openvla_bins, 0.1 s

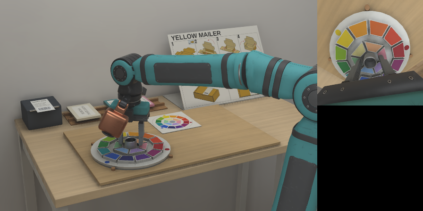R -84 106 1454, 0 93 36, 99 5 -15, 51. Camera 667, 0 -93 -36

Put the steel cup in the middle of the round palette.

128 122 126 129 128 128 118
